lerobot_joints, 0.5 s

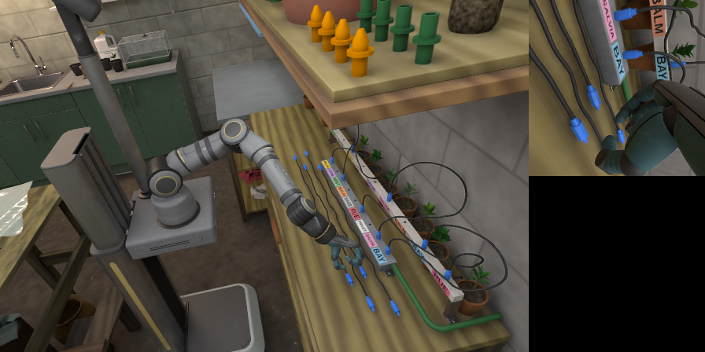R joints -12 70 -65 92 -63 -34 66, 540 -329 49, -1 -53 -85, 100 -2 0, 11, tips 14 23 91, 14 56 92, 6 37 63. Torso joints 573. Base. Camera 316 -849 814, 5 80 -60, 98 -16 -13
{"j1.pos": -12.1, "j2.pos": 69.7, "j3.pos": -64.8, "j4.pos": 92.0, "j5.pos": -62.9, "j6.pos": -33.9, "j7.pos": 65.9, "grip.pos": 13, "thumb_x.pos": 14.1, "thumb_y.pos": 23.1, "thumb_z.pos": 90.7, "index_x.pos": 14.4, "index_y.pos": 55.9, "index_z.pos": 91.8, "middle_x.pos": 5.5, "middle_y.pos": 36.5, "middle_z.pos": 62.6, "t1.pos": 573.4, "forward.pos": 0.0, "left.pos": 0.0, "turn_left.pos": 0.0}

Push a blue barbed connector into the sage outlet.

{"j1.pos": -9.0, "j2.pos": 71.9, "j3.pos": -63.7, "j4.pos": 89.9, "j5.pos": -60.1, "j6.pos": -34.8, "j7.pos": 63.3, "grip.pos": 13, "thumb_x.pos": 14.0, "thumb_y.pos": 22.6, "thumb_z.pos": 90.8, "index_x.pos": 14.2, "index_y.pos": 56.0, "index_z.pos": 92.2, "middle_x.pos": 5.5, "middle_y.pos": 36.6, "middle_z.pos": 62.7, "t1.pos": 573.4, "forward.pos": 0.0, "left.pos": 0.2, "turn_left.pos": 0.0}
